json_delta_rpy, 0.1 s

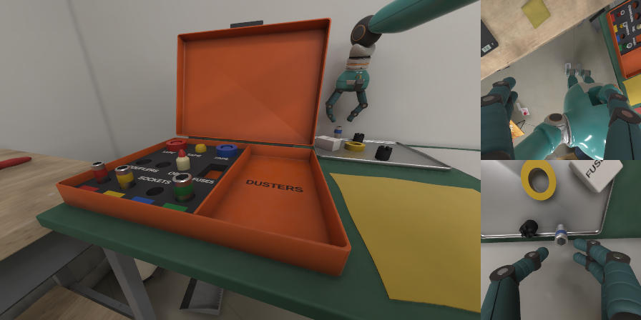R 357 -719 991, 9 -18 -98, 86 52 -1, 36, tips 0 -27 145, 12 26 147, -12 26 147. L 290 234 1353, 0 0 -100, 0 -100 0, 126, tips 0 75 145, 12 -74 147, -12 -74 147. Base. Head -43 23. Camera 176 -63 1071, 67 -63 -39, -68 -73 0

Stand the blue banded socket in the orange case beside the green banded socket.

{"right": {"position": {"x": -0.4, "y": 0.3, "z": -2.1}}}
